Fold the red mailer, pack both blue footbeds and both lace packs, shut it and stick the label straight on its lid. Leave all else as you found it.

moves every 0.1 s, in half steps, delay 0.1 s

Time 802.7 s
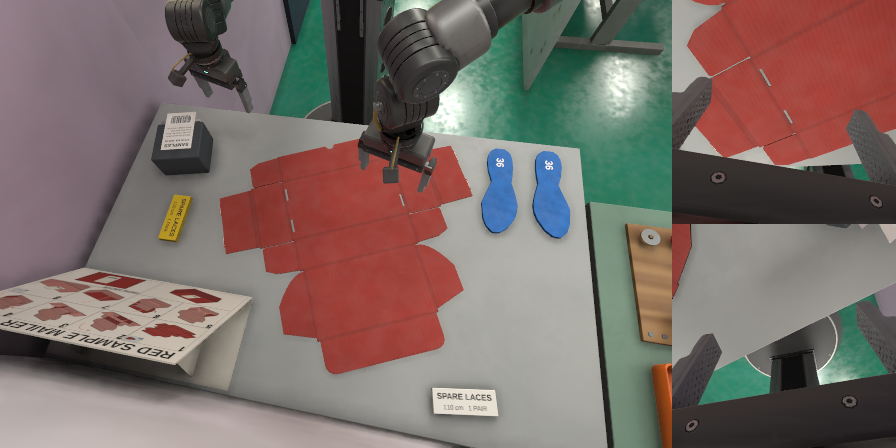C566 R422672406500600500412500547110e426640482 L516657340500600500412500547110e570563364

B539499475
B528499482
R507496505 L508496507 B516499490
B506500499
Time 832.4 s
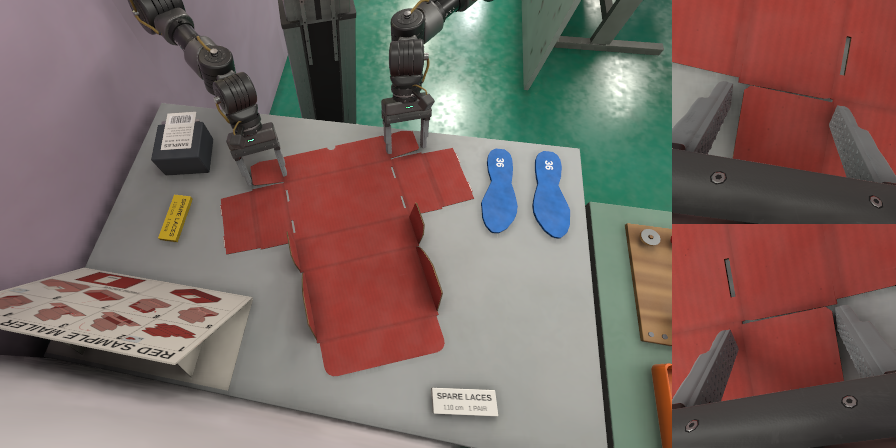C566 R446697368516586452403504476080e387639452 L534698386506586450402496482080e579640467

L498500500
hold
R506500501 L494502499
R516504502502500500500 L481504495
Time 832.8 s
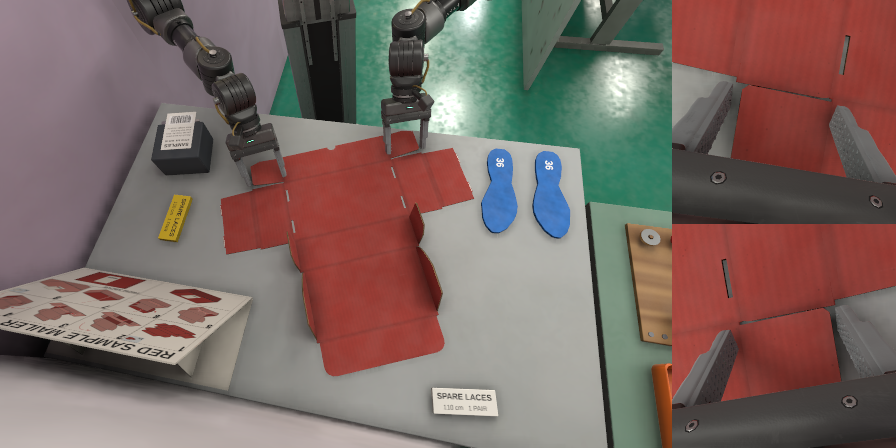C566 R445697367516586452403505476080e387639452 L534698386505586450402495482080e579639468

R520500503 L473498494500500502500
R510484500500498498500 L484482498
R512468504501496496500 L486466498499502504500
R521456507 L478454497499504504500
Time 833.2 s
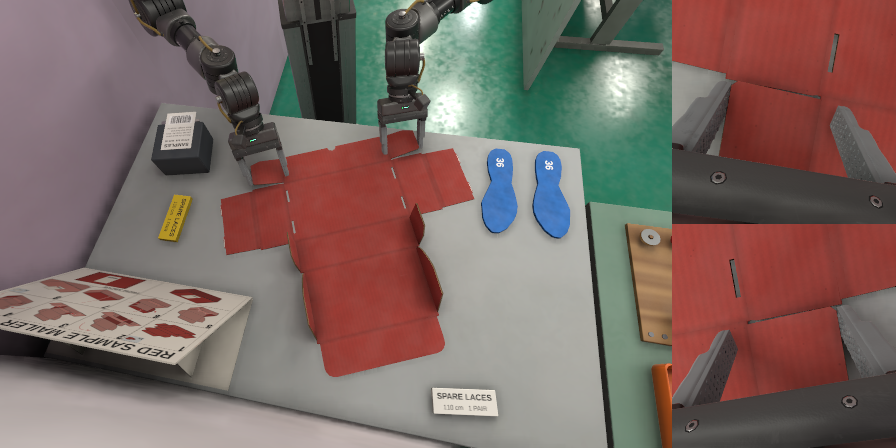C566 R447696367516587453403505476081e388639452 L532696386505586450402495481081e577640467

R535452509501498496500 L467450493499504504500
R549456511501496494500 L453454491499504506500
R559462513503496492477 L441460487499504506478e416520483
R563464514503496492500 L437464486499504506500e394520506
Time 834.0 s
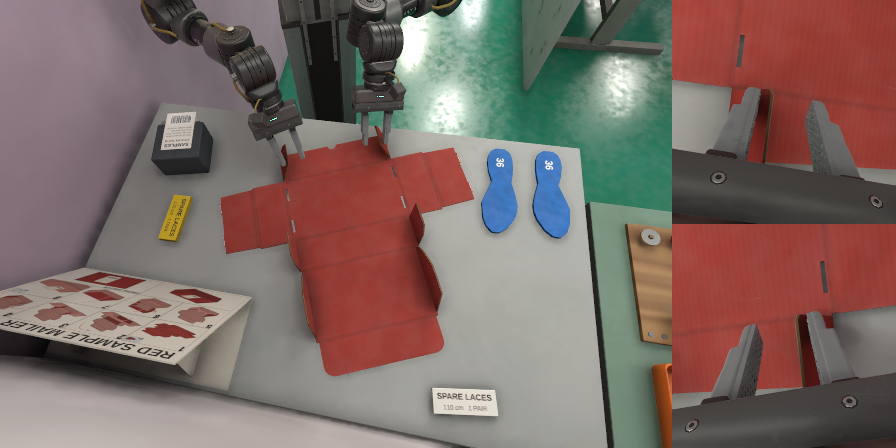C566 R466683371526586455405514471030e396642449 L513684382495586449402486487031e555645464

R537552510502494490500 L467550493497506510500
R525552508503494490500 L474554498498504510500
R514546504503496492500 L482546499499504508500
R506534503501498494500 L490534500499504506500
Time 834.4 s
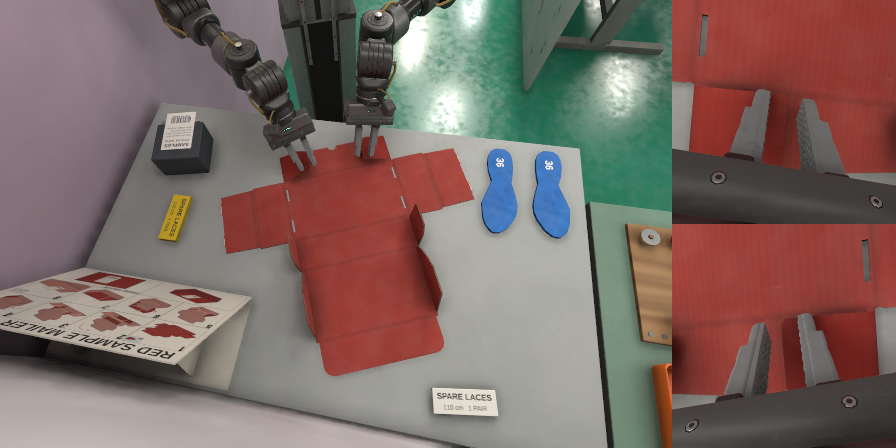C566 R473693373533584458407520468024e402643453 L507694380489585448402481490024e555644470

R502518502 L496518501
R502502502 L500504502
R498488502501500504500 L502490502502500498500
R488462498501502506500 L512464504503496494500
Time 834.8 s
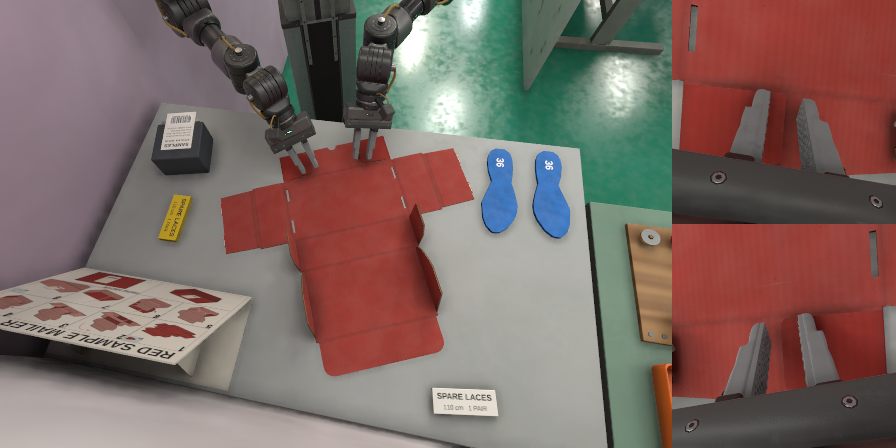C566 R473696373535584458408522467024e402642454 L506695380487584447403479492024e555644472

R473442494499506508500 L525442506501494492500
R453442491498506510500 L547440511502494490500
R441454487498506510510 L561454513503494490510
R442474483498506510500 L559474511503494490500
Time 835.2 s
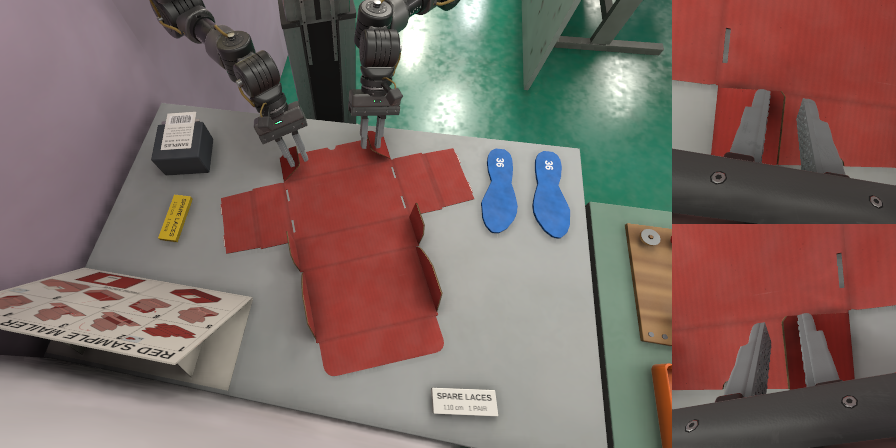C566 R466685372528585456406516470024e399642453 L513685382493585448402484488024e556644469

R451492487499504508520 L549492509503494492520e500500500
R467502493499504508500 L535504507503496492500e490500513
R478506497 L523508508e486498514
R490504498 L510506503501498496500e491500507
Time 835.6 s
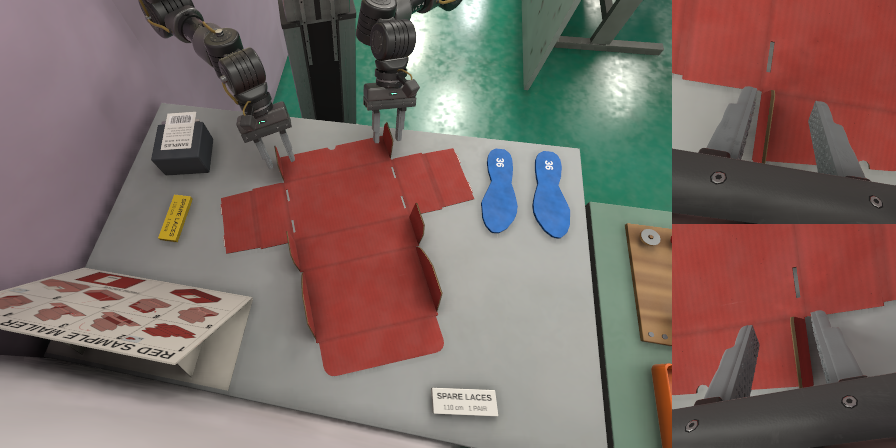C566 R457683370522586454404510473044e393641452 L522683384499586450402490485044e557644469

hold
hold
hold
hold
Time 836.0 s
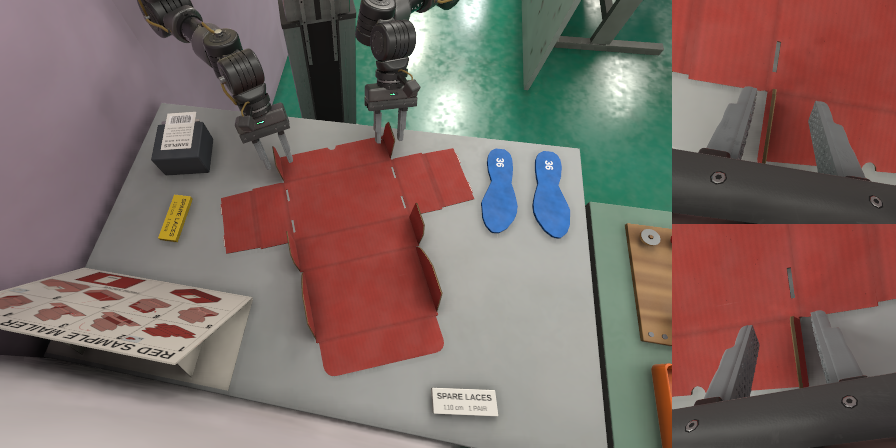C566 R456684369521586454404510474044e393640452 L522684384500586449402491484044e556644469

hold
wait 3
R515500456 L501502506498500500500
R531502416500500502503 L500504510496500499497
R555508407501502504500 L500506512
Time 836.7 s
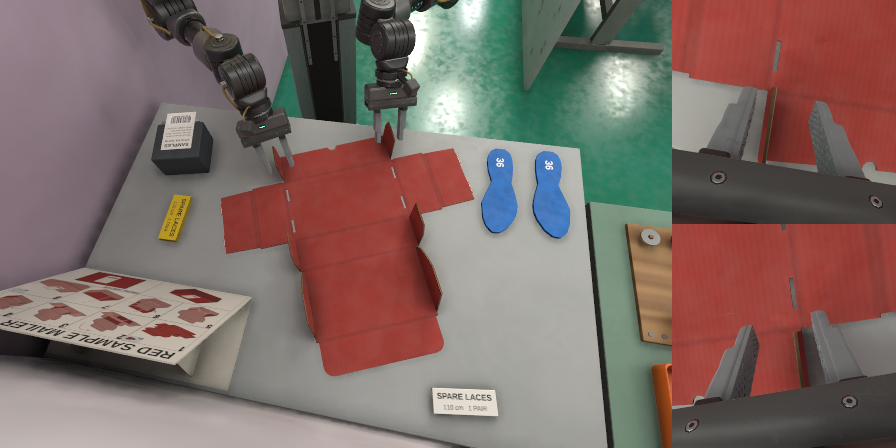C566 R458684364521586454404510474044e395641450 L522684385500586449402491484044e557644470

R573514420505504507512 L502504510496500499500
R585518434505504509500 L500504510
R588520443505504509524 L498504510496502499500
R593522449505504509500 L500504512496500499500
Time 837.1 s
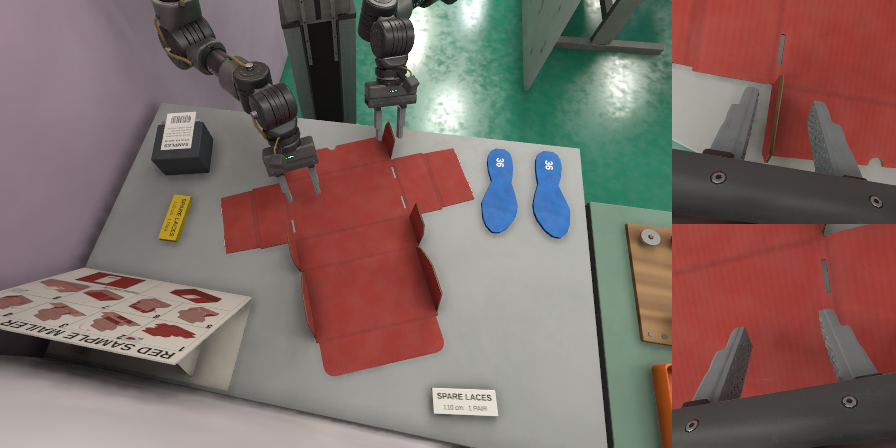C566 R473687348515589456403505476063e408644429 L522685387501585447402491484041e559643473

R594524456505504507526 L502504512496500499497
R586524465505504507500 L502504512496500499500
R569522472505502505506 L500504512496500499500
R546522479 L498504512496500499500
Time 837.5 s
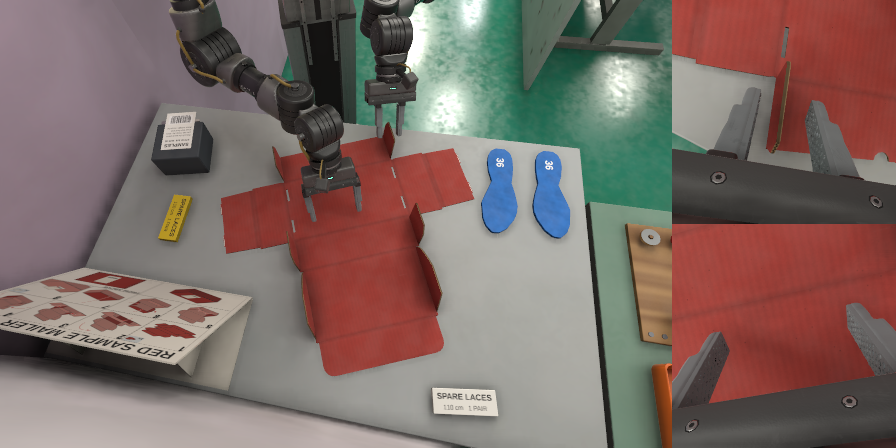C566 R492692339509591459402500479100e425641412 L523686389501583444402491485038e561643476

R526524486502500502500 L498504512496500499497
R513522494 L500504510496500497500
R509516495 L500504510496502497500
R503514496 L500504510496502499500
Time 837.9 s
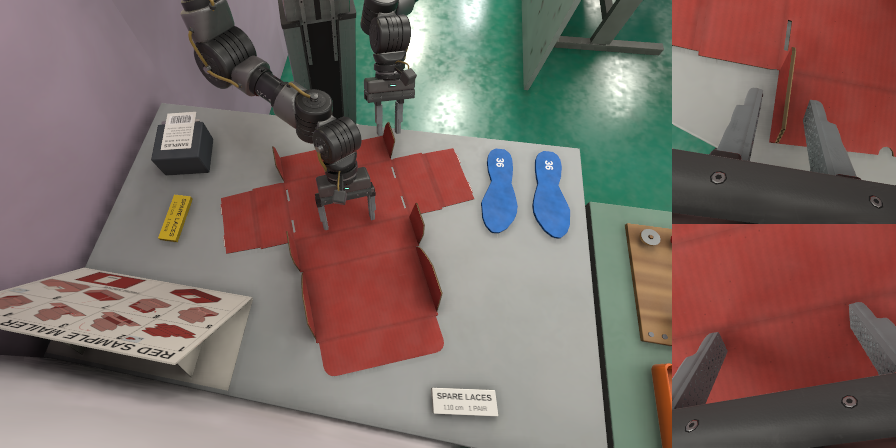C566 R497697336508591460402499479100e435638408 L523687391502582442402492485035e562642479

R503512496 L500504512496500499481
R502512500 L501504508
R500514500
R498520500
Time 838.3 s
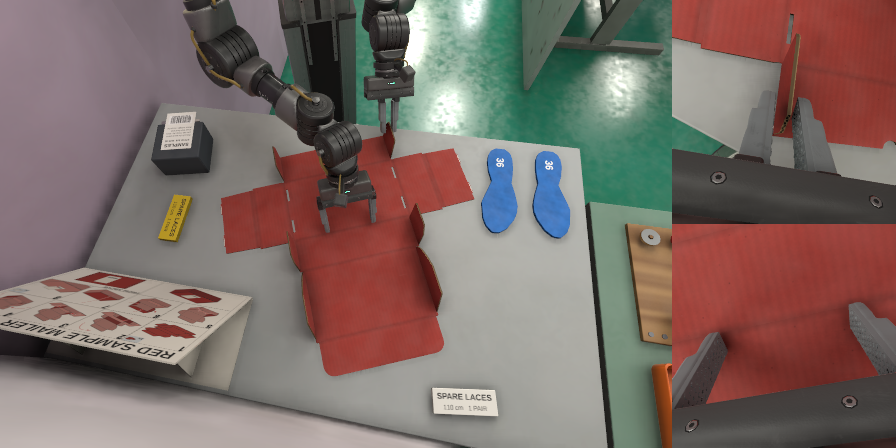C566 R497699335508591460402500479100e436638408 L523687394502580440401492485016e563641481

R498526500
hold
hold
hold
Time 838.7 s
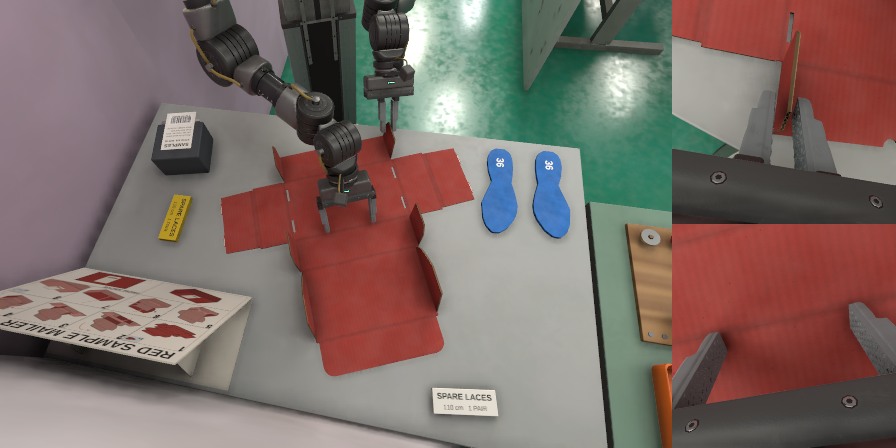C566 R497699335509591459402500479100e436638408 L523687394502580440401492485016e564641481

hold
L503500494
L503502492
L503502492
hold
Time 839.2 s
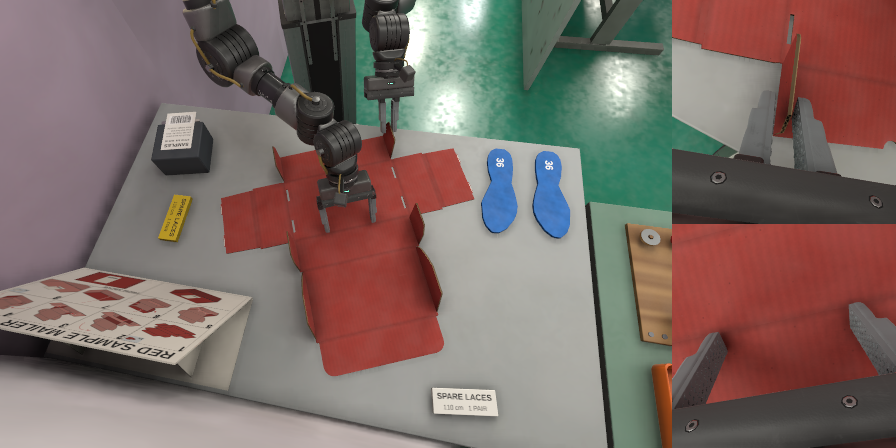C566 R497699335509591459402500479100e436638408 L523687393502580440401492485016e564641481

hold
L501500496500500500496
hold
hold
L503502494502500500497
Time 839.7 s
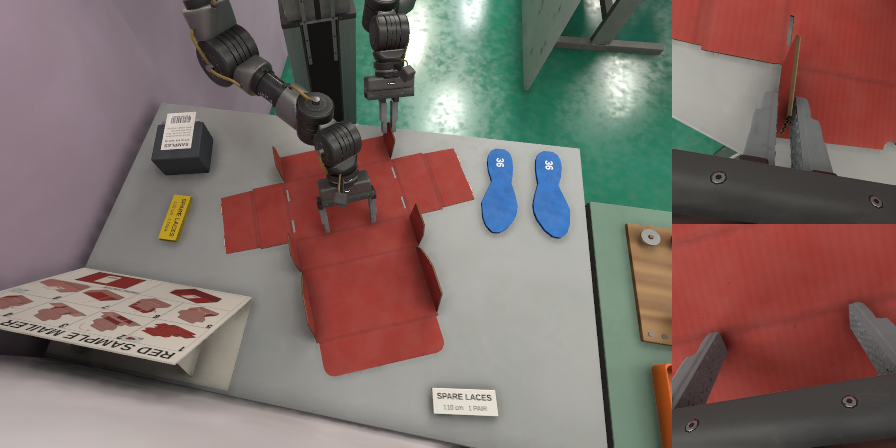C566 R497699335509591459402500479100e436638408 L523687393502580440401492485012e564641481

hold
L501502496500500500497
hold
hold
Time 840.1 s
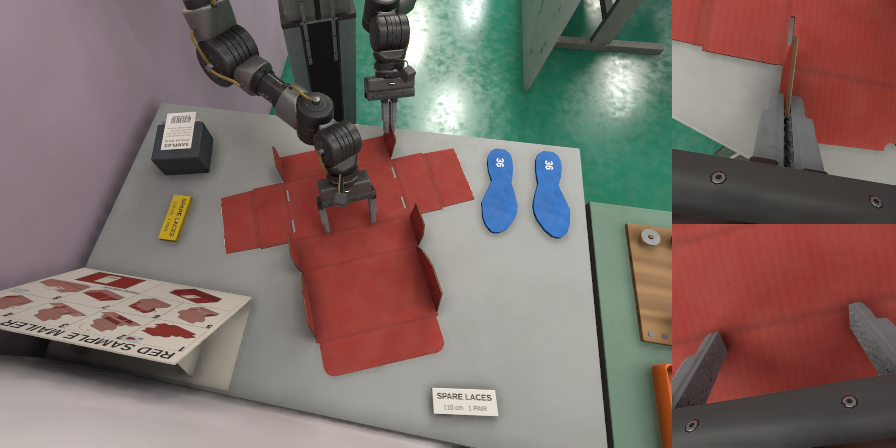C566 R497699335509591459402500479100e436638408 L523687393503580440401492485003e563641481

L501500494
L502494484
L505486470
L506480458498500500500
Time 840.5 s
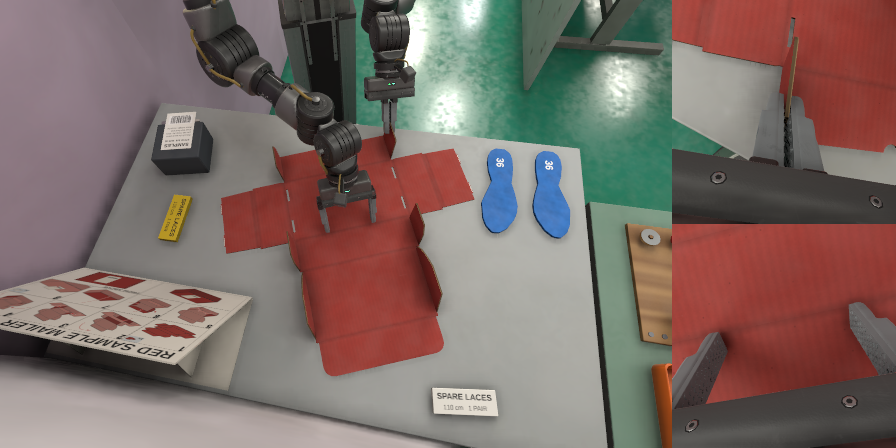C566 R498699335509591459402500479100e436638408 L523687392503581441402492484003e563641480

R498526502 L506480450496500497500
L507482442494500497500
L508486434
L511494431496502499500e518506448
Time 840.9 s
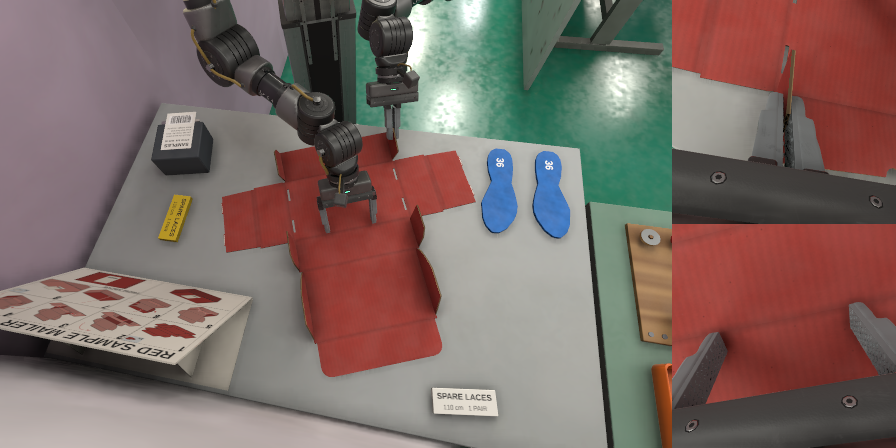C566 R498699335508591458402500480100e436638407 L525683384506580440402494483004e559643475

L511504431e520504448
L510516433498500500500e519502454
L508524436500500500506e518500460
L507532442502500500500
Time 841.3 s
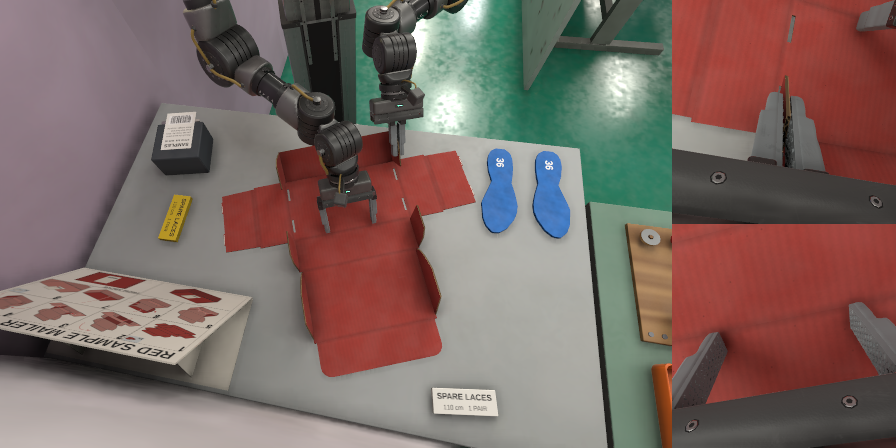C566 R498699335508591458402500480100e436638407 L527684372507580440402496482004e559644464

L508536451504502503506
L506540460508500503500
L505544466508500503500
L504542474510502503500
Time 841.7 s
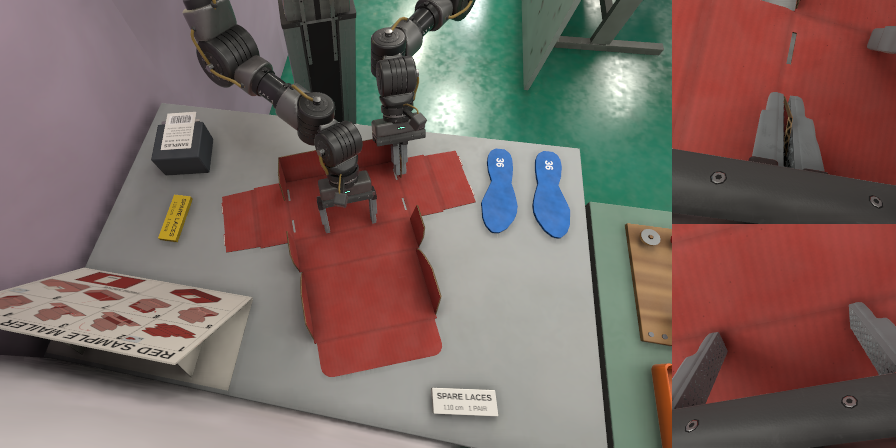C566 R498699335508591458402500480100e436638408 L528690364509583445402498481004e560644457

L502536484509502505500
L501524492
hold
hold
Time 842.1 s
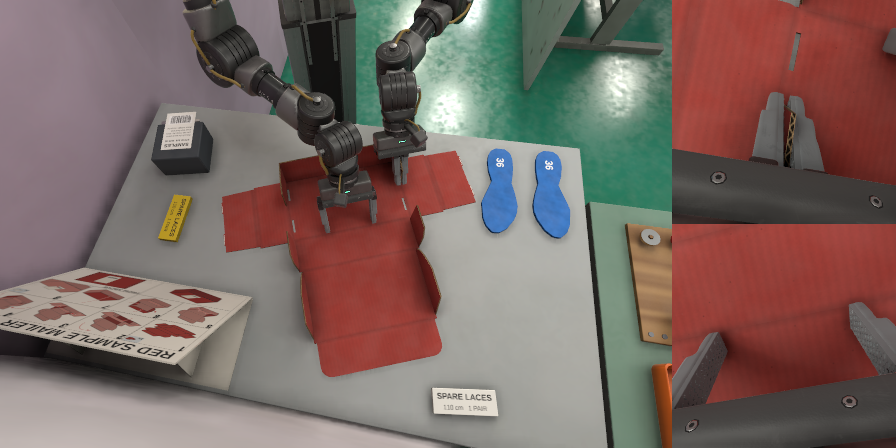C566 R498699335508591459402500480100e436638408 L529695361508586449402498481004e558644454

L499508496501500504500
L502510486508500503506
L506512477512498502500
L506512475
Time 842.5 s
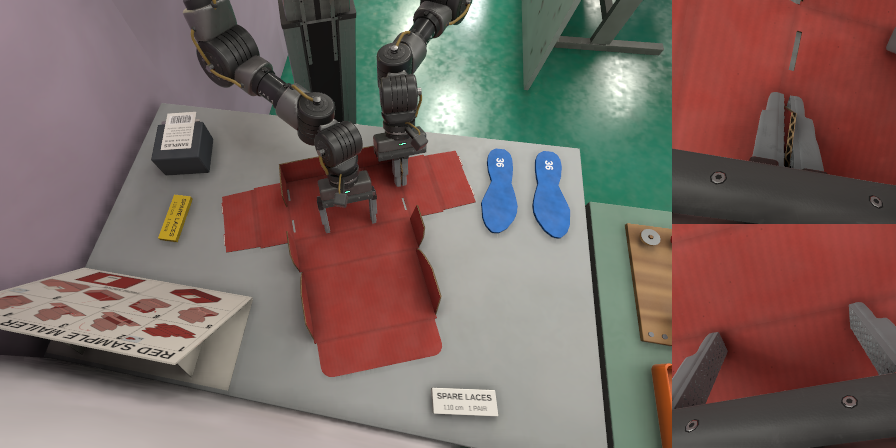C566 R498699335508591458402500480100e436638407 L529697360508588454402499481003e557645452

L503510478502498502540
L498506486500498502540
L500504488498498502540
L501506494498500502540
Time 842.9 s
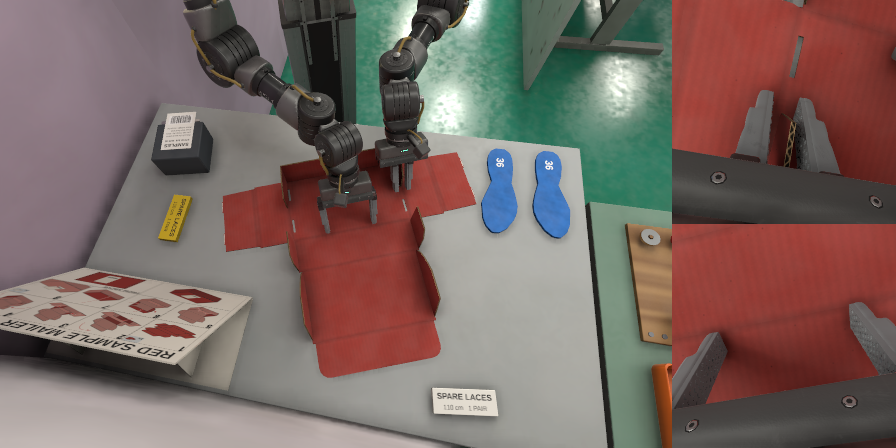C566 R498699335508590458402500481100e436638407 L530698358508589455402499480033e555645451

L501506494498500500540
L503504496500500500540
L503504496500500500528
hold
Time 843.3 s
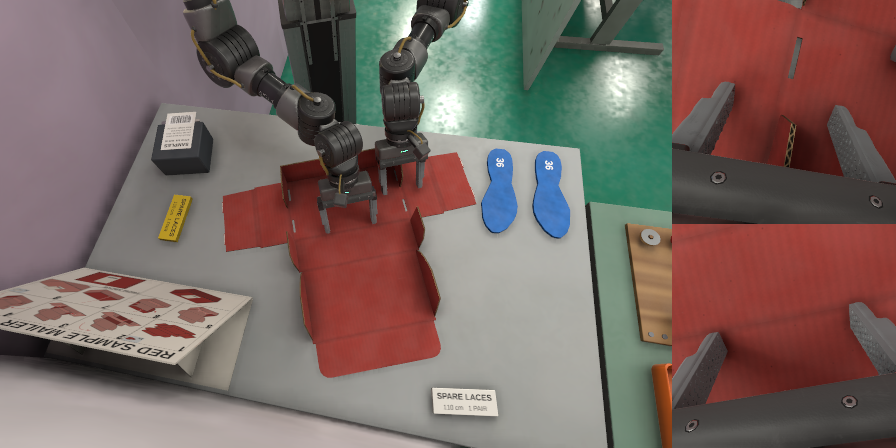C566 R498699335508590458402500481100e436638407 L530698358507589455402498480084e555645451

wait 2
L501506496
L501508496
L501512496
L501516496
L501522496
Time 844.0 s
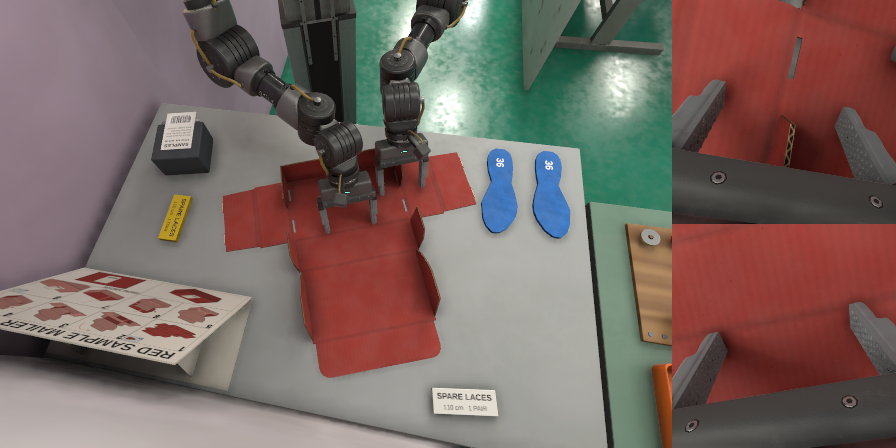C566 R498699335508590458402500481100e436638407 L530698358507589455402498480090e554645452

L502526498
L502530498
L502532498
hold
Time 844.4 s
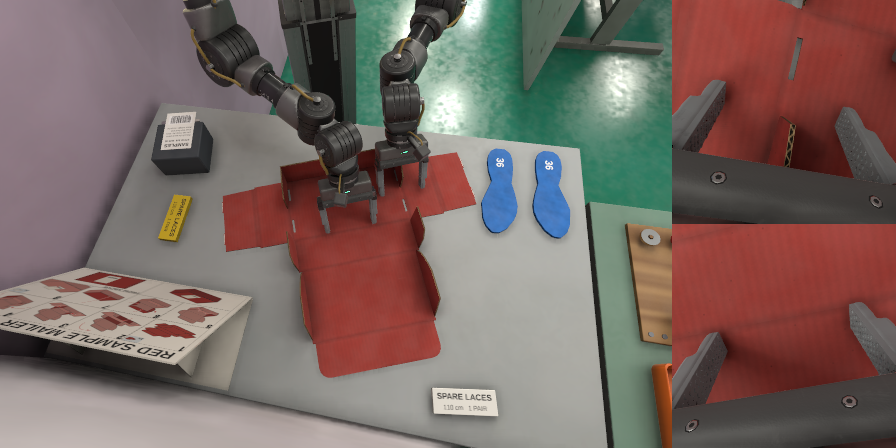C566 R498699335508590458402500480100e436638407 L530698357507589456402499481090e554645451

hold
R491488491504498501497
R484450469502498498500
R480426432495498495500
R473434413493498495497
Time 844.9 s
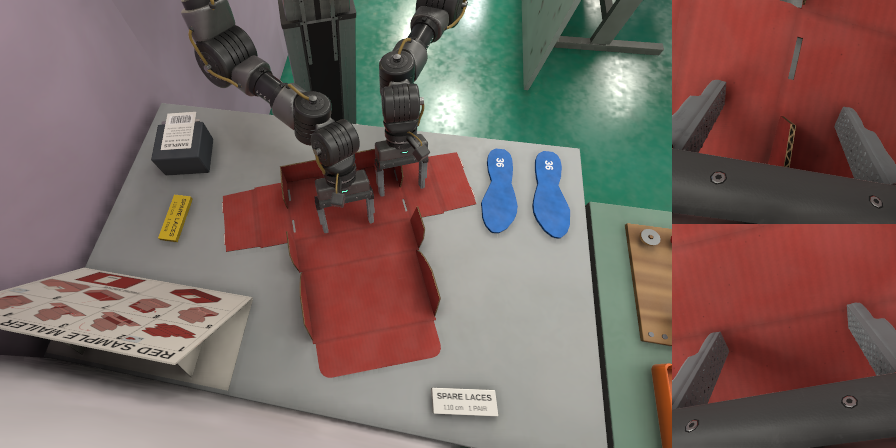C566 R496692331510590458402501479097e434638405 L530698358508589456402499481089e554645451

R468442402491498495500
R467446398491500495497
R461458397491500495500
R453472398489500492497
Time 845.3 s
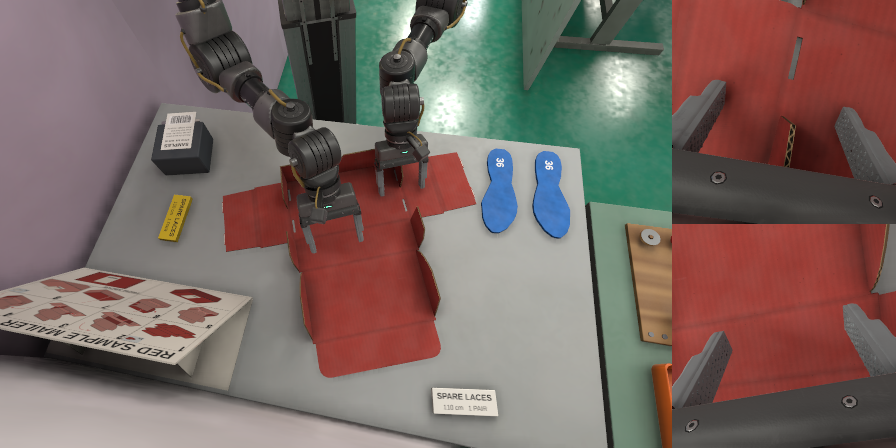C566 R490681314513587453402503478091e434635400 L530698358508589456402499481090e554645451

R443486398489498492500
R440496400491498493497
R447510409493500495500e485472451
R457524421495502495497
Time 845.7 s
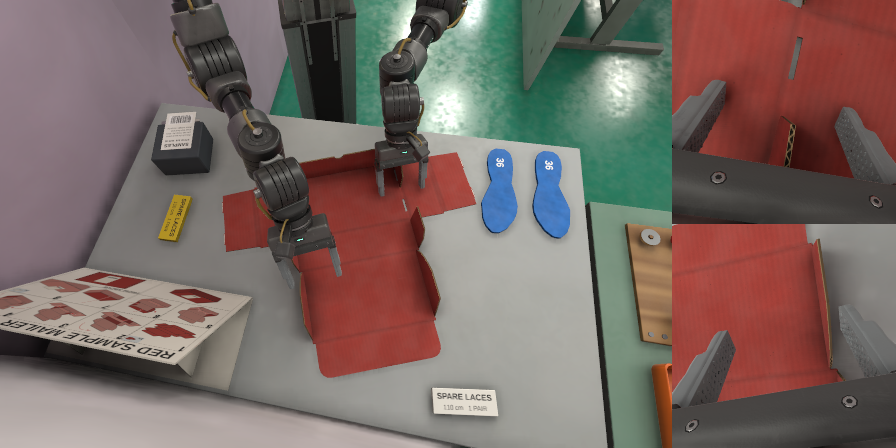C566 R479676294518583447403507477085e434631392 L530698358508589456402499481090e554645451

R478542446498504498500
R497556469502506500497
R507564483504508501500
R509562483504508501497
